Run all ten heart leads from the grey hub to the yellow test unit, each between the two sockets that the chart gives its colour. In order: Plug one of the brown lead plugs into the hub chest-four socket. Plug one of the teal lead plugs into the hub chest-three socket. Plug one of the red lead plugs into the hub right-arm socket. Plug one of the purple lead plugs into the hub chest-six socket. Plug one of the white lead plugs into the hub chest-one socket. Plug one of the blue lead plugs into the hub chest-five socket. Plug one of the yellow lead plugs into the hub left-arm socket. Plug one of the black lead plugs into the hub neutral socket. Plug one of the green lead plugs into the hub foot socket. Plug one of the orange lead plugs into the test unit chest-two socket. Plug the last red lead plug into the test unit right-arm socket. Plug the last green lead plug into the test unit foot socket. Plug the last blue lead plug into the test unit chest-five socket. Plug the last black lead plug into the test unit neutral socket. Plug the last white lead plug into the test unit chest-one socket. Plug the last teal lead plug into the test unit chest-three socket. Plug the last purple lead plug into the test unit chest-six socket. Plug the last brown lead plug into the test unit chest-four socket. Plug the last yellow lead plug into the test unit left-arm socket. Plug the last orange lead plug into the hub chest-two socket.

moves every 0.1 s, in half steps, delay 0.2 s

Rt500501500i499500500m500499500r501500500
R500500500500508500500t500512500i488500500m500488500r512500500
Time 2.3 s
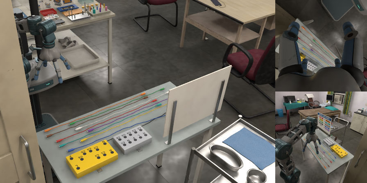C537 R398750616500600500579500561160t500407658i593500658m500593658r407500658e337702652

R500500500500518500500
R500500500500526500500t500511499i489500499m500489499r511500499
R500500500500528500500t500511499i490500499m500490499r510500499
R500500500500522500500t500512500i489500500m500489500r511500500
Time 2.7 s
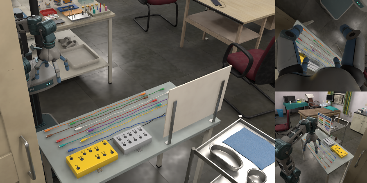C537 R398750616500600500584500554145t500418658i583500658m500583658r417500658e337702652

Rt500512500i488500500m500488500r512500500
Rt500513500i488500500m500488500r512500500
Rt500512500i488500500m500488500r512500500
Rt500512500i488500500m500488500r512500500
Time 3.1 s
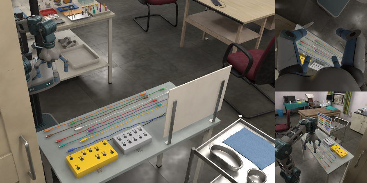C537 R398750616500600500590500543118t500432657i570500658m500570658r430500658e337702652

Rt500512500i488500500m500488500r512500500
Rt500512500i488500500m500488500r512500500
Rt500512500i488500500m500488500r512500500
Rt500512500i488500500m500488500r512500500
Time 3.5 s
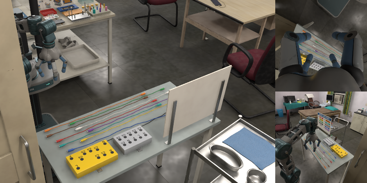C537 R398750616500600500590500543089t500448657i556500658m500556658r444500658e337702652

Rt500512500i488500500m500488500r512500500 B500500503
Rt500512500i488500500m500488500r512500500 B501500511
Rt500512500i487500500m500487500r513500500 B501500523
Rt500511500i487500500m500487500r513500500 B502500535
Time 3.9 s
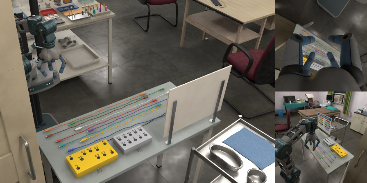C537 R398750617500600500590500544059t500463658i542500658m500542658r458500658e337702652

R501500502t500505500i488500500m500488500r512500500 B502500546
Rt500503500i494500500m500494500r506500500 B503500555
R501500502i498500499m500498499r502500499 B503500563
Rt500506498i494500497m500494497r506500497 B503500569
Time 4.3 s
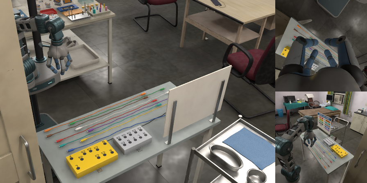C537 R408750625500600500584500554033t500475658i527500658m500527658r473500658e343702653

R501500502t500501500i499500500m500499500r501500500 B504500574
Rt500502499i495500499m500495499r505500499 B504500577
Rt500504498i492500497m500492497r508500497 B504500578
Rt500498501i501500501m500501501r499500501 B504500577
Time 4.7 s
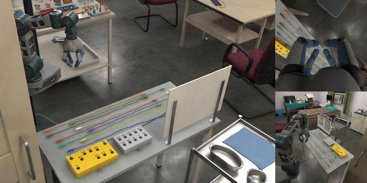C537 R424750644500600500571500570027t500478657i524500657m500524657r476500657e354702657

B504500574
B504500569
Rt500499500i502500501m500502501r498500501 B503500562
B503500554
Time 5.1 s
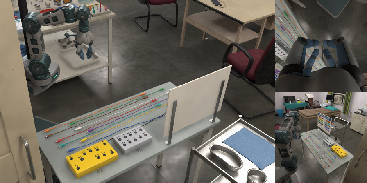C537 R437750668500600500553500585027t500477658i523500657m500523657r477500657e365702664

B502500544
B502500533
R499498498 B501500521
B501500509
